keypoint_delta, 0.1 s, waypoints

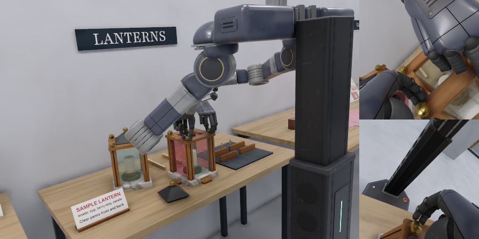R 107 364 1286, 0 100 0, 39 0 -92, 27, tips 15 26 125, 23 68 125, 7 67 125, -10 40 66, -21 39 60. L 6 364 1205, 0 100 0, 48 0 -88, 27, tips 15 -25 125, 24 -68 126, 6 -67 126, -10 -41 66, -22 -39 60. Base. Camera 591, -2 23 97, 100 8 0

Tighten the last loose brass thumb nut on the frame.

R501500499502500497498500505t500500500i500500500r500500500l501499499 L500500499502501496498500505t499500500i500500500m500501500r500500499l500500500 B501500500
